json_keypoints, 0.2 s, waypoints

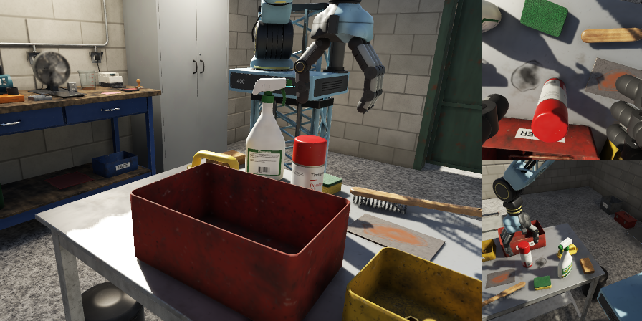R 520 457 251, -1 0 -100, -12 99 0, 110, tips 0 -69 176, 30 64 178, 0 64 178, -30 64 178. Camera 1213 751 348, -75 -58 -31, -62 79 3
{"arm": {"points": [520.4, 457.1, 371.2, 527.5, 392.5, 251.2, 511.6, 521.6, 251.2], "thumb": [0.0, -69.3, 175.8], "index": [30.3, 64.1, 178.1], "middle": [0.0, 64.1, 178.1], "ring": [-30.3, 64.1, 178.1]}}

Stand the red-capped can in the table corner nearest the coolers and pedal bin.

{"arm": {"points": [563.5, 460.1, 361.9, 572.6, 399.7, 241.7, 555.4, 521.4, 242.2], "thumb": [0.0, -67.3, 175.8], "index": [30.3, 64.1, 177.1], "middle": [0.0, 64.1, 177.1], "ring": [-30.3, 64.1, 177.1]}}
